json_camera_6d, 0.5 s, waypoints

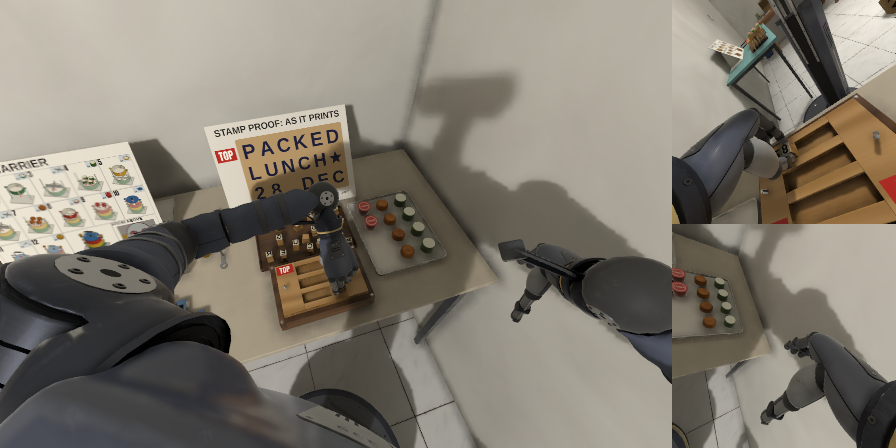R 328 110 482, 0 61 79, 49 -69 53, 96, tips 15 -12 123, 21 106 124, 4 106 125, -13 107 122, -28 104 102. L -6 150 678, 3 68 74, -32 -69 65, 4, tips 15 -34 124, 15 -62 125, 7 -45 63, -10 -42 56, -22 -42 51. Base. Head 29 52. Camera 709, 0 -61 -79
{"right": {"position": [0.328, 0.110, 0.482], "rotation": [-0.871, -0.389, 0.301, 0.492, -0.688, 0.534], "gripper": 0.096, "thumb": [0.015, -0.012, 0.123], "index": [0.021, 0.106, 0.124], "middle": [0.004, 0.106, 0.125], "ring": [-0.013, 0.107, 0.122], "little": [-0.028, 0.104, 0.102]}, "left": {"position": [-0.006, 0.150, 0.678], "rotation": [-0.949, 0.250, -0.194, -0.315, -0.692, 0.650], "gripper": 0.004, "thumb": [0.015, -0.034, 0.124], "index": [0.015, -0.062, 0.125], "middle": [0.007, -0.045, 0.063], "ring": [-0.010, -0.042, 0.056], "little": [-0.022, -0.042, 0.051]}, "base": [0.000, 0.000, 0.000], "head": [0.513, 0.912]}

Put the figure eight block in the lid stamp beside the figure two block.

{"right": {"position": [0.328, 0.109, 0.482], "rotation": [-0.871, -0.389, 0.301, 0.492, -0.688, 0.534], "gripper": 0.096, "thumb": [0.015, -0.012, 0.123], "index": [0.021, 0.106, 0.124], "middle": [0.004, 0.106, 0.125], "ring": [-0.013, 0.107, 0.122], "little": [-0.028, 0.104, 0.102]}, "left": {"position": [-0.003, 0.155, 0.683], "rotation": [-0.948, 0.254, -0.191, -0.317, -0.746, 0.585], "gripper": 0.000, "thumb": [0.016, -0.044, 0.121], "index": [0.017, -0.053, 0.122], "middle": [0.007, -0.045, 0.063], "ring": [-0.011, -0.042, 0.057], "little": [-0.021, -0.041, 0.052]}, "base": [0.000, 0.000, 0.000], "head": [0.514, 0.912]}
